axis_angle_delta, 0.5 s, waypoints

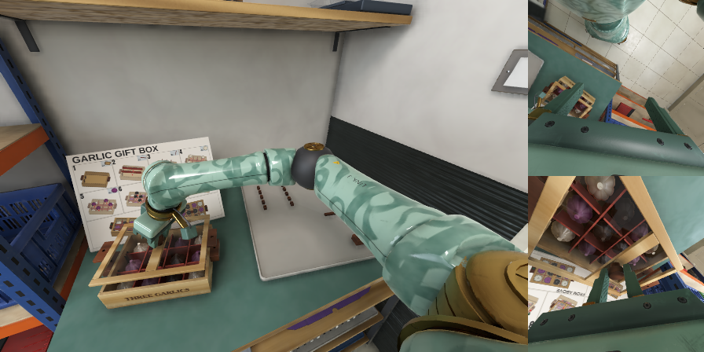R 606 -82 126, 36 21 -91, -49 87 0, 26. L 311 155 417, 0 0 -100, 0 100 0, 110. Base. Head -40 32. Camera 161 -58 533, 65 -55 -53, -65 -76 0

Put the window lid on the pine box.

right position: -0.1 0.0 -0.2; rotation: 0.10 -0.13 0.99 0.5; gripper: 0.0
left position: -0.1 0.0 0.0
base: 0.0 0.0 0.0
